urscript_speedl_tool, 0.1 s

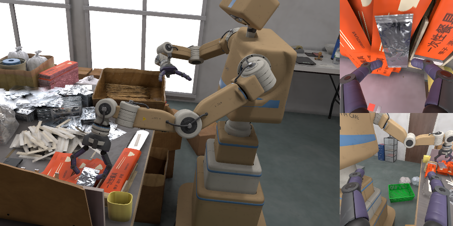R 61 515 1345, 28 7 -96, -96 0 -29, 126, tips 0 -74 146, 0 74 147. L -229 659 776, -23 90 -37, 97 22 -6, 55, tips 0 36 137, 0 -35 137. Camera 725, 3 46 89, 100 -7 0

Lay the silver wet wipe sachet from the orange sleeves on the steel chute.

speedl(in_tool([0.000, 0.000, 0.000, 0.00, 0.00, 0.00]), a=5) # right
rq_move(0) # right
set_thumb([0.000, 0.000, 0.000]) # right
set_index([0.000, 0.000, 0.000]) # right
speedl(in_tool([0.013, -0.004, 0.028, 0.02, 0.03, -0.05]), a=5) # left
rq_move(137) # left
set_thumb([0.000, 0.000, 0.000]) # left
set_index([0.000, 0.000, 0.000]) # left
